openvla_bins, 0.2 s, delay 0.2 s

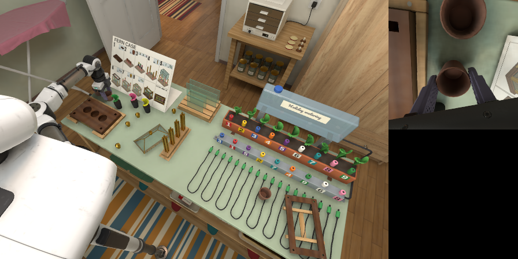R -511 -206 1188, -1 56 83, 17 -82 55, 49. Base. Camera 916, 1 -56 -83

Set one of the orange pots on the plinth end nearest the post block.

128 119 103 128 130 131 105 128 128 128
